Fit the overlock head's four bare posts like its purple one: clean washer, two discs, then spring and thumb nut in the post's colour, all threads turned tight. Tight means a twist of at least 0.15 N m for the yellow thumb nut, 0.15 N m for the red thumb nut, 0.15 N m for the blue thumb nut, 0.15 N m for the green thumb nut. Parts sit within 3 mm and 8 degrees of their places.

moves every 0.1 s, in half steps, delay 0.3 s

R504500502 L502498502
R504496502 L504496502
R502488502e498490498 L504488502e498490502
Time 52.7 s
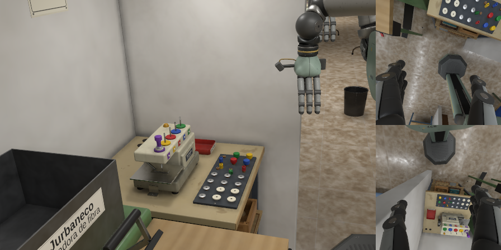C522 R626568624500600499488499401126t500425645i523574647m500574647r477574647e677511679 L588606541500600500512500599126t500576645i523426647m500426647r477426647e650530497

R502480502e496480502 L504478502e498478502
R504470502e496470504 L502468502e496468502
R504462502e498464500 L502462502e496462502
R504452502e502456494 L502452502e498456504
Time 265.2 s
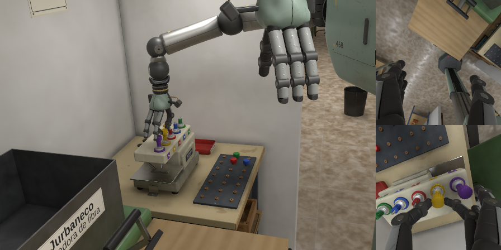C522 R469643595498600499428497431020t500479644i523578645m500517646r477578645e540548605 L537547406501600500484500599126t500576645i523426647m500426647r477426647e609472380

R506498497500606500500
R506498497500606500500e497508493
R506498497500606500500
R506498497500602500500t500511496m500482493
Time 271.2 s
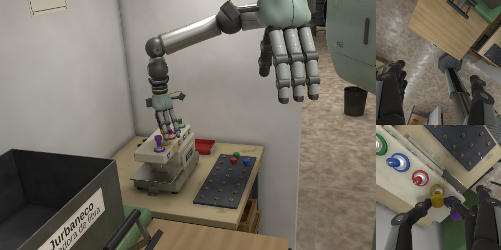C522 R469643594500600498524498403020t500479644i523581644m500517646r477578645e538547603 L537547406501600500484500599126t500576645i523426647m500426647r477426647e609471380

R506498501500610500500
R506498501500608500500
R506498499500608500500e497510496
R506498499500608498500
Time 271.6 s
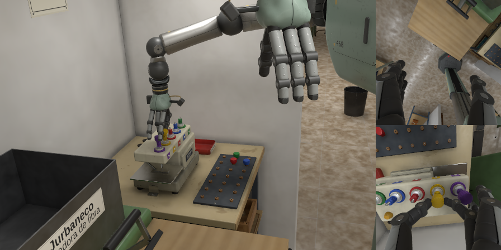C522 R469643594498600498444497417020t500479644i523581644m500517646r477578645e539548605 L537547406501600500484500599126t500576645i523426647m500426647r477426647e609471380

R506498499500608498500
R506500499500610500500
R506500497502608500500
R506498497500610500500
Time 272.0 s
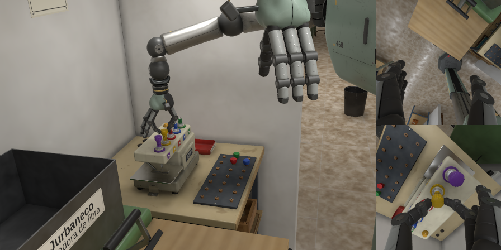C522 R469643595497600499401497484020t500479644i523581644m500517646r477578645e540551605 L537547406501600500484500599126t500576645i523426647m500426647r477426647e609471380

R506498497500604500500t500511496m500482493e494508489
R506500497500578500500t500504499m500494498
R506498497500544500500t500499500m500500501
R506498497500492500500m500501500
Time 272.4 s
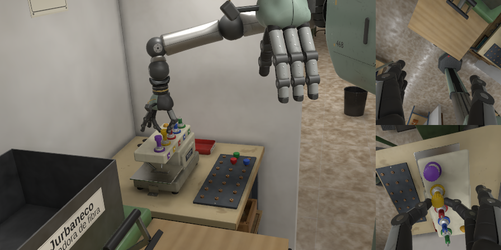C522 R469643595497600501421497562020t500479644i523581644m500517646r477578645e540553604 L537547406501600500484500599126t500576645i523426647m500426647r477426647e609471380

R504500497500442500500t500499500
R504500497500412500500t500498500m500500499
R502498498500398500500t500496500m500501499
R502496498500396500500m500502499
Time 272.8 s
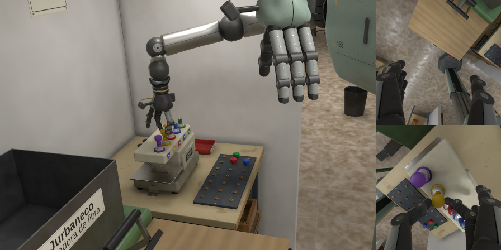C522 R469643595498600502432497573024t500478644i523581644m500520647r477578645e540554604 L537547406501600500484500599126t500576645i523426647m500426647r477426647e609471380

R504496497500394500500t500498500e493484497
R504496499500394500500t500500499m500501500
R502496502500394500500t500501500i500509495m500502500r500510495e488478492
R502498502500394500500t500499500i500513492r500514492
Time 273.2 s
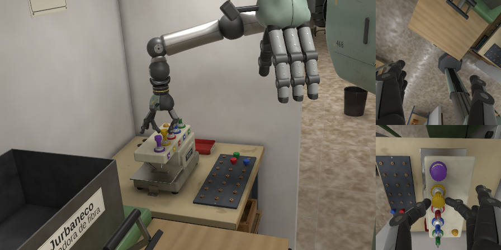C522 R469643595497600500400497506029t500475644i523581644m500521646r477578645e540551605 L537547406501600500484500599126t500576645i523426647m500426647r477426647e609471380

R502496500500396500500t500499501i500513492r500518490
R504498499500394500500i500511492m500501501r500515490e490482490
R502498500500394500500i500510492r500510492
R502496500500392500500r500506495
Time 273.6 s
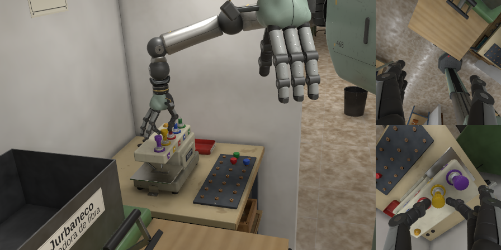C522 R469643595498600499426498432030t500475644i523589639m500523646r477587640e539547604 L537547406501600500484500599126t500576645i523426647m500426647r477426647e609471380

R504498497500396500500i500506495r500503498
R504498499500396500500r500505496
R504498499500394500500r500503497
R502496500500394500500
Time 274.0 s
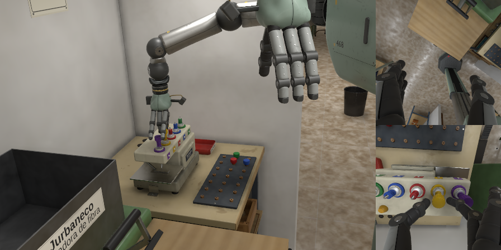C522 R469643595500600498498498400032t500474645i523600631m500524647r477598633e537543603 L537547406501600500484500599126t500576645i523426647m500426647r477426647e609471380

R502498500500394500500
R502496500500394500500r500503497
R504498499500394500500
R502496500500394500500
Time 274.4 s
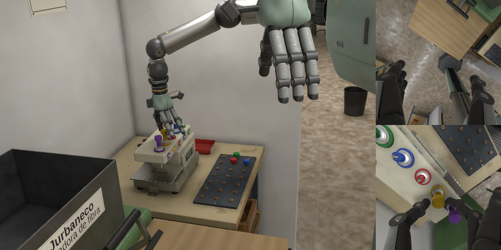C522 R469643595501600498570498429032t500474645i523603629m500524647r477600631e536540601 L537547406501600500484500599126t500576645i523426647m500426647r477426647e609471380

R504498499500392500500
R502498498500396500500e497498494
R502498500500396500500e497506496 Le495498505
R504496501500396500500e502506498
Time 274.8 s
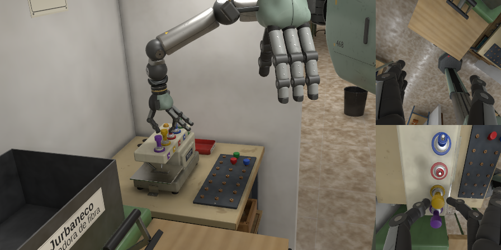C522 R469643595502600500600498502032t500474645i523603629m500524647r477600632e534537599 L537547406501600500484500599126t500576645i523426647m500426647r477426647e609471380

R502496500500394500500t500502500m500497500r500503498
R506502499500394500500t500505500m500494500e498502498
R502496498500396500500
R504498499500418500500t500505500m500494500
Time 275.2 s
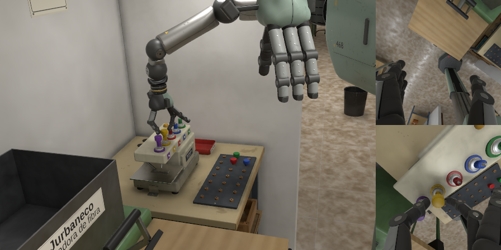C522 R469643595501600501569498572032t500474645i523603629m500524647r477600631e535537600 L537547406501600500484500599126t500576645i523426647m500426647r477426647e609471380

R502498500500442500500t500500499m500494500
R502498500500468500500t500503499m500495498
Rt500509497i500497502m500486494r500496503
Rt500516495i500494505m500479490r500494505
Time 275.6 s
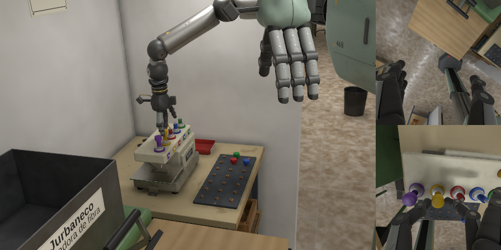C522 R469643595500600502508498600023t500478645i523603629m500519647r477602629e535535600 L537547406501600500484500599126t500576645i523426647m500426647r477426647e609471380

Rt500517494i500494505m500477489r500494505
R504496499500504500500t500517494i500494505m500477490r500494505
R504496499500528500500i500494505r500494505
R502498500500556502500i500493505r500493505
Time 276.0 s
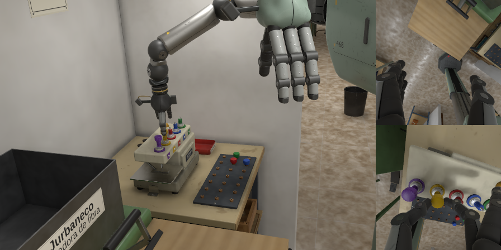C522 R469643595500600502498498600021t500478645i523599632m500517646r477599632e535535600 L537547406501600500484500599126t500576645i523426647m500426647r477426647e609471380

R502498500500582502500i500493505r500493504
R504498499500600500500r500493504
R502498500500606500500i500495503r500493504
R502498500500608500500r500493504
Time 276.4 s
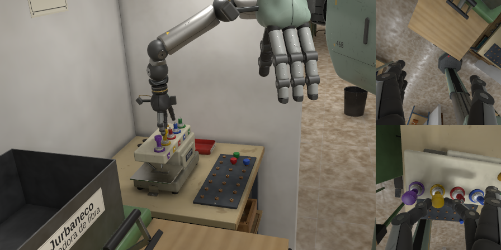C522 R469643595500600502527498596020t500479645i523592638m500517646r477592638e535537600 L537547406501600500484500599126t500576645i523426647m500426647r477426647e609471380

R502498500500606500500r500493504
R504498499500608500500i500497502m500476489r500494503
R504498499500610502500
R504498499500608502500
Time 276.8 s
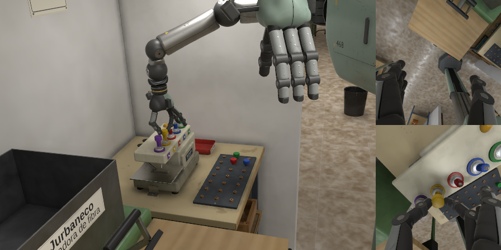C522 R469643595502600501588498548020t500479645i523586642m500517646r477583643e535542600 L537547406501600500484500599126t500576645i523426647m500426647r477426647e609471380

R504498499500608500500i500499500r500498501
R504498499500608500500i500501499
R504498499500608500500e500510498
R504498499500606500500i500498501e495502497
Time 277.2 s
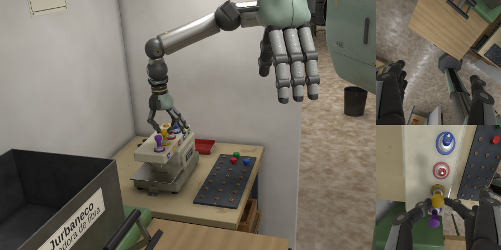C522 R469643595501600499595499469020t500479645i523584643m500517646r477579645e537545602 L537547406501600500484500599126t500576645i523426647m500426647r477426647e609471380

R504498499500608500500
R504498501500608500500
R504498501500608500500e502504500
R504498499500608500500
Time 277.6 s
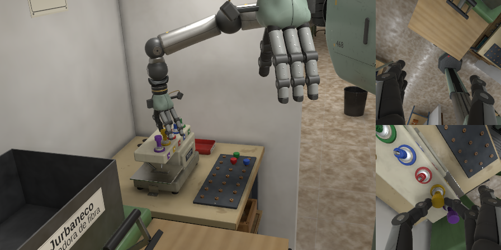C522 R469643594500600498543498410020t500479645i523584643m500517646r477578645e538547603 L537547406501600500484500599126t500576645i523426647m500426647r477426647e609471380

R504498499500608500500
R506498499500608500500e500502500
R506498499500608500500
R506498499500606500500
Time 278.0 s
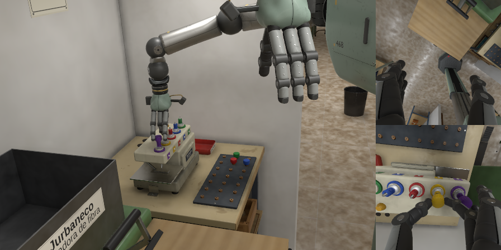C522 R469643594499600498463498407020t500479645i523582644m500517646r477578645e539549604 L537547406501600500484500599126t500576645i523426647m500426647r477426647e609471380

R506498499500608500500
R506498499500608500500
R506498499500608500500e492510491
R504498497500608500500
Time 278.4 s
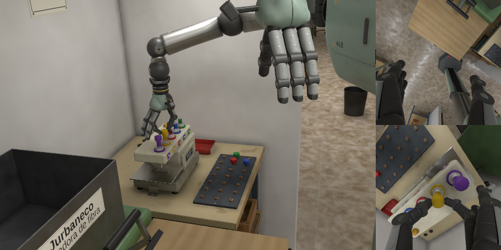C522 R469643595497600499407497463020t500480645i523582644m500517646r477578645e540550605 L537547406501600500484500599126t500576645i523426647m500426647r477426647e609471380

R504498497500608500500
R504498497500602500500t500511496i500499500m500481493
R504500497500578500500t500504499m500493498
R504498497500544500500t500499500i500501500m500501500
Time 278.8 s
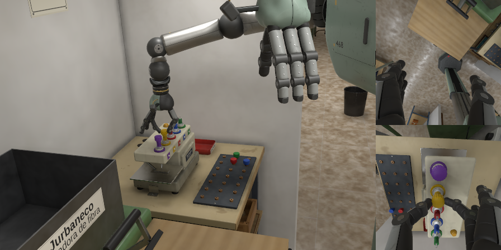C522 R469643595497600501410497543020t500480645i523582644m500518646r477578645e540553604 L537547406501600500484500599126t500576645i523426647m500426647r477426647e609471380

R504498497500492500500i500501500
R504500499500444500500t500499500
R504498499500412500500t500499500m500500499
R504498497500398500500t500497500m500502500e491482498
